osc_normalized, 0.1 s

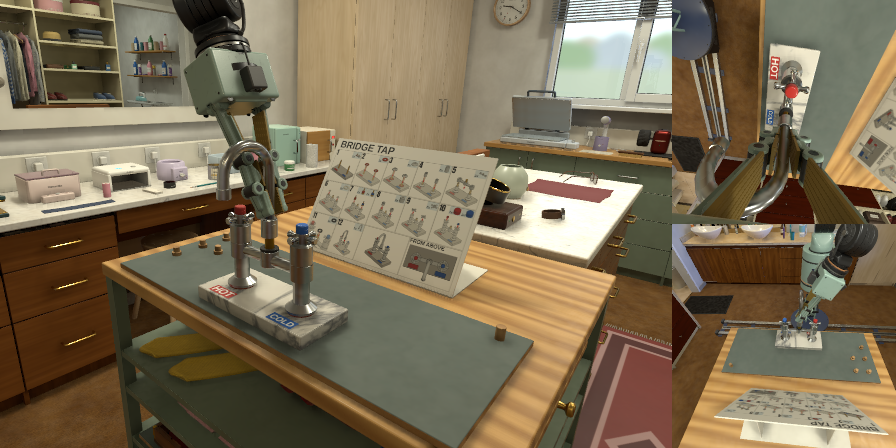R 806 -161 1070, 0 -41 -91, 100 0 0, 17. Camera 323 -681 1257, 75 59 -30, 63 -78 4

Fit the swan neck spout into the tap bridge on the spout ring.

[0.002, -0.002, -0.032, 0.000, 0.000, 0.000, 0.91]
